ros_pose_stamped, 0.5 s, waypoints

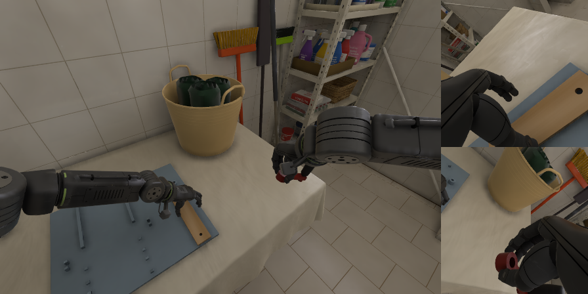R 449 -180 320, 1 -7 -100, 98 21 0, 17, tips 13 22 104, 20 52 105, 5 51 105, -9 36 47, -18 35 43. L 539 73 66, 0 0 -100, -51 86 0, 63, tips 12 -2 105, 20 -77 106, 6 -77 106, -8 -34 55, -18 -33 50. Base. Camera 140 -7 665, 77 -6 -63, -7 -100 0
right_pose: {position: {x: 0.4487, y: -0.1799, z: 0.3204}, orientation: {x: 0.630, y: 0.776, z: -0.025, w: 0.028}}
right_gripper: {position: 0.0172}
right_thumb: {thumb_x: 0.0129, thumb_y: 0.0215, thumb_z: 0.1044}
right_index: {index_x: 0.0200, index_y: 0.0520, index_z: 0.1053}
right_middle: {middle_x: 0.0050, middle_y: 0.0506, middle_z: 0.1049}
right_ring: {ring_x: -0.0090, ring_y: 0.0359, ring_z: 0.0469}
right_little: {little_x: -0.0184, little_y: 0.0349, little_z: 0.0427}
left_pose: {position: {x: 0.5392, y: 0.0734, z: 0.0662}, orientation: {x: 0.263, y: -0.965, z: -0.001, w: 0.000}}
left_gripper: {position: 0.0625}
left_thumb: {thumb_x: 0.0124, thumb_y: -0.0017, thumb_z: 0.1047}
left_index: {index_x: 0.0199, index_y: -0.0767, index_z: 0.1056}
left_middle: {middle_x: 0.0057, middle_y: -0.0769, middle_z: 0.1056}
left_ring: {ring_x: -0.0080, ring_y: -0.0336, ring_z: 0.0554}
left_little: {little_x: -0.0177, little_y: -0.0330, little_z: 0.0500}
base: {forward: 0.0000, left: 0.0000, turn_left: 0.000}

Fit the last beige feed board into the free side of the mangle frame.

right_pose: {position: {x: 0.4485, y: -0.1805, z: 0.3207}, orientation: {x: 0.630, y: 0.776, z: -0.026, w: 0.028}}
right_gripper: {position: 0.0022}
right_thumb: {thumb_x: 0.0146, thumb_y: 0.0441, thumb_z: 0.0966}
right_index: {index_x: 0.0180, index_y: 0.0402, index_z: 0.1015}
right_middle: {middle_x: 0.0050, middle_y: 0.0416, middle_z: 0.0999}
right_ring: {ring_x: -0.0091, ring_y: 0.0361, ring_z: 0.0466}
right_little: {little_x: -0.0178, little_y: 0.0339, little_z: 0.0435}
left_pose: {position: {x: 0.5393, y: 0.0760, z: 0.0253}, orientation: {x: 0.263, y: -0.965, z: -0.001, w: 0.000}}
left_gripper: {position: 0.0629}
left_thumb: {thumb_x: 0.0124, thumb_y: -0.0014, thumb_z: 0.1046}
left_index: {index_x: 0.0199, index_y: -0.0769, index_z: 0.1056}
left_middle: {middle_x: 0.0056, middle_y: -0.0771, middle_z: 0.1056}
left_ring: {ring_x: -0.0080, ring_y: -0.0336, ring_z: 0.0555}
left_little: {little_x: -0.0174, little_y: -0.0325, little_z: 0.0490}
